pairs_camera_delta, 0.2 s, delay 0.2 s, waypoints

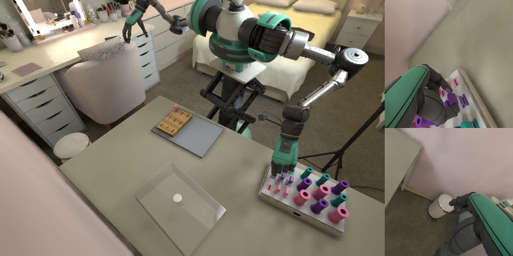R -309 -507 1053, 2 69 73, -78 47 -42, 96, tips 15 -12 123, 21 106 124, 4 106 125, -13 107 122, -28 104 102. L 317 158 706, 18 73 66, 50 -64 57, 15, tips 15 -26 124, 16 -65 126, 7 -45 63, -10 -43 56, -22 -41 51. Base. Camera 719, -2 -69 -73

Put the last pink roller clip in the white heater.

R: position x=+0 y=+0 z=+0 | L: position x=-60 y=-43 z=+17 rotation rx=-0.5 ry=-0.1 rz=+0.1 grip=+8 thumb thumb_x=+0 thumb_y=+4 thumb_z=+0 index index_x=+0 index_y=-6 index_z=+0 middle middle_x=+0 middle_y=+0 middle_z=+8 ring ring_x=+0 ring_y=+1 ring_z=+5 little little_x=+0 little_y=+1 little_z=+4 | base forward=+0 left=+0 turn_left=+0.0
